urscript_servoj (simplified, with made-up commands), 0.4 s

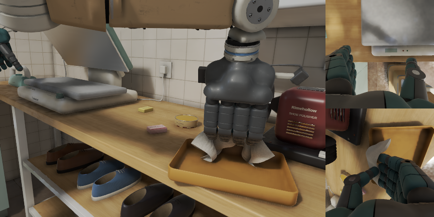R joints 33 63 39 -110 81 -58, 540 -713 947, 33 13 -93, -87 -35 -36, 0, tips 0 -16 178, 43 7 182, 14 7 182, -14 7 182, -43 7 182. L joints 1 78 129 66 -79 129, 441 406 1032, 41 0 -91, 0 -100 0, 156, tips 0 97 180, 43 -93 183, 14 -93 183, -14 -93 183, -43 -93 183. Torso joints 565. Camera 68 -901 1115, 74 63 -24, 65 -76 3
right: servoj([0.5691, 1.1012, 0.6805, -1.9276, 1.4112, -1.0069])
right: rq_move(255)
right: set_thumb([0.000, -0.016, 0.178])
right: set_index([0.043, 0.007, 0.182])
right: set_middle([0.014, 0.007, 0.182])
right: set_ring([-0.014, 0.007, 0.182])
right: set_little([-0.043, 0.007, 0.182])
left: servoj([0.0215, 1.3636, 2.2570, 1.1510, -1.3810, 2.2594])
left: rq_move(0)
left: set_thumb([0.000, 0.097, 0.180])
left: set_index([0.043, -0.093, 0.183])
left: set_middle([0.014, -0.093, 0.183])
left: set_ring([-0.014, -0.093, 0.183])
left: set_little([-0.043, -0.093, 0.183])
set_torso([0.565])

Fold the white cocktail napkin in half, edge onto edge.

right: servoj([0.5432, 1.0947, 0.6602, -1.9454, 1.4088, -1.0310])
right: set_thumb([0.000, -0.013, 0.177])
right: set_index([0.043, 0.005, 0.182])
right: set_middle([0.014, 0.005, 0.182])
right: set_ring([-0.014, 0.005, 0.182])
right: set_little([-0.043, 0.005, 0.182])
